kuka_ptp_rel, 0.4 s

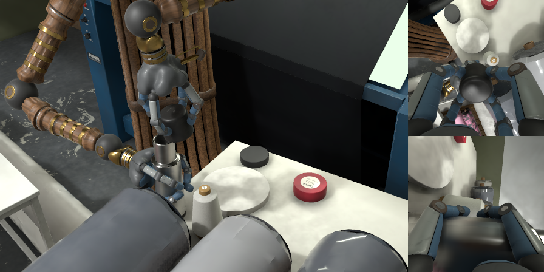R joints 82 44 -122 110 22 -3 59, 667 -66 128, 71 69 -14, 56 -44 70, 37, tips 0 -32 174, 19 -4 169, -3 24 170, -24 4 170. L joints 10 103 -99 85 -75 92 129, 655 -68 348, -8 15 -99, 57 82 8, 70, tips 0 44 178, 44 -1 178, 0 -46 178, -46 0 178. Torso joints 483. Camera 1744 -166 1011, -82 13 -55, 20 98 -8

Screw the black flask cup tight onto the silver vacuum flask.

R: PTP_REL {A1 -0.01, A2 -0.09, A3 0.03, A4 0.04, A5 -0.05, A6 -0.14, A7 -0.04}
R: GRIP(22.3)
R: SET_thumb({thumb_x -1.0, thumb_y 0.5, thumb_z -1.4})
R: SET_index({index_x 0.4, index_y 1.3, index_z -0.6})
R: SET_middle({middle_x 1.1, middle_y 1.3, middle_z 1.2})
R: SET_ring({ring_x 0.0, ring_y -3.6, ring_z -1.0})
L: PTP_REL {A1 -9.23, A2 -0.31, A3 -2.71, A4 -8.90, A5 1.64, A6 2.37, A7 12.27}
L: GRIP(55.7)
